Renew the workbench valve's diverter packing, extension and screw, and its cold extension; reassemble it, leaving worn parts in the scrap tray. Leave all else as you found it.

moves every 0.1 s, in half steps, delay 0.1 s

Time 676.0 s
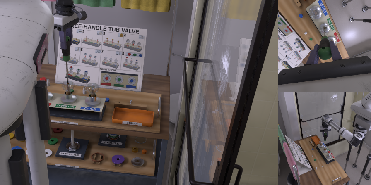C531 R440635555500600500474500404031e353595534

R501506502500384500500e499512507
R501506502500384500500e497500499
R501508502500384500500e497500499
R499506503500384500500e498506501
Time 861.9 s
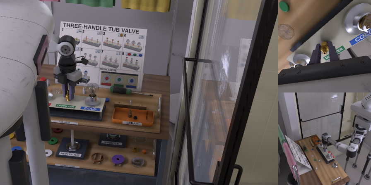C531 R440693555500600501573501432021e350624542

R498502501498608501500
R498502501498608501500e501514502
R498502501496608502500
R498502501496608502500
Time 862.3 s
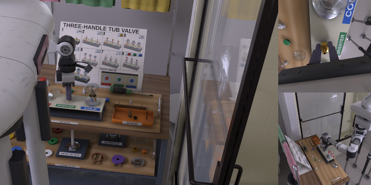C531 R440693555500600501512501401021e350625542

R496502502498608501500
R497502504498608501500
R497502504498608501500
R497502504498608501500
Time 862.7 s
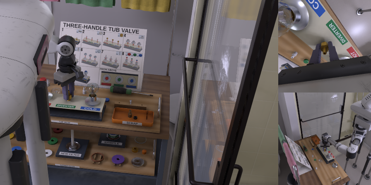C531 R440693555500600501436501423021e350627542

R497502504498608501500
R497502504498608501500
R497502504498608501500
R500502504499608503500
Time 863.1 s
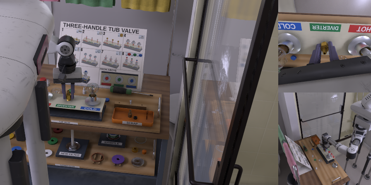C531 R440693555501600501400501492021e349628542

R500502504499608503500
R500502504498608501500
R500502504498608501500
R500502504498608501500
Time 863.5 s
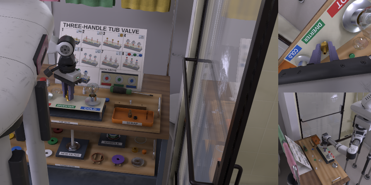C531 R440693555500600500425500567021e349629542

R500502504500598500500
R502502504500558500500
R502502504500520500500
hold
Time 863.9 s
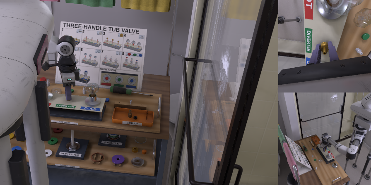C531 R439693555500600500472500596021e349629542

hold
R500500500500500500500
hold
hold
hold
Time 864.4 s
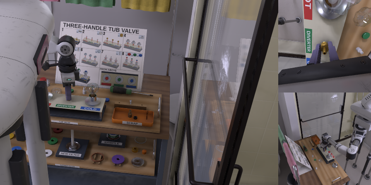C531 R439693555500600500474500596021e349629542

R501500502500500500510
hold
hold
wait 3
R499500498500494500500
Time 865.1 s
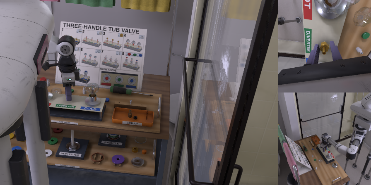C531 R440693555500600500473500596031e349629542

R500500500500458500500
R501502502501416502500
R501500502501396502500
R500500500500392500500
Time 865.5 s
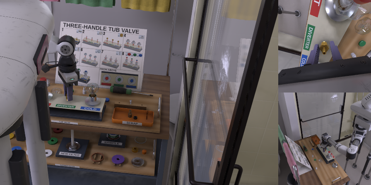C531 R440693555500600500445499584031e350628542

R500500500502392499500e495502498
R500500500502392499500
R500500500500392500500
R500500500500392500500
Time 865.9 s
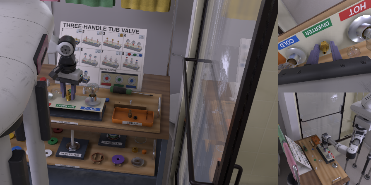C531 R440693555500600501402500518031e350628542

R500500500501392502500
R500500500501392502500
R500500500502392499500e497502499
R500500500502392499500
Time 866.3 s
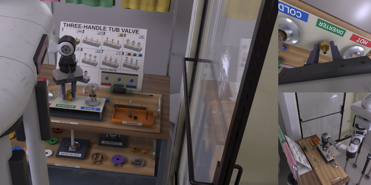C531 R440693555499600500425500434031e350626542

R500500500500392500500
R500500500500392500500
R500500500503392501500
R500500500503392501500
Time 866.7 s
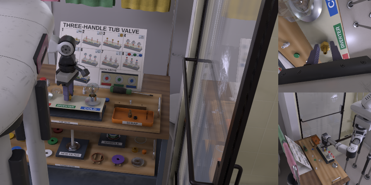C531 R440693555500600500486500401031e350625542

R500500500502392499500
R500500500500392500500
R500500500500392500500e500500500
R500500500502392499500
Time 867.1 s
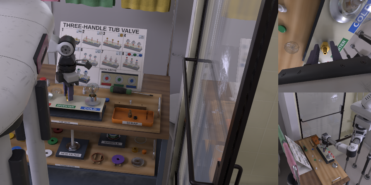C531 R440693555500600500561500421031e351622542

R500500500502392499500
R500500500501392502500
R500500500501392502500
R500500500500392500500
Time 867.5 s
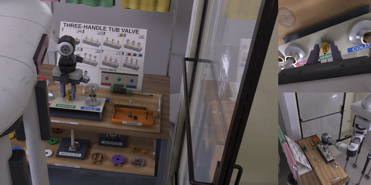C531 R440693555499600500600501500031e351620542

R500500500502392499500
R500500500502396499500e502496499
R500500500500432500500
hold
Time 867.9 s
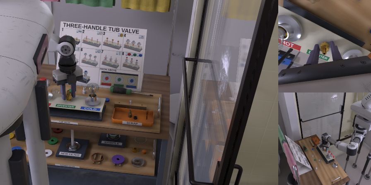C531 R440693555500600501577500564031e351619541

R500500500500496500500
R500500500500500500485
R500500500
hold
hold
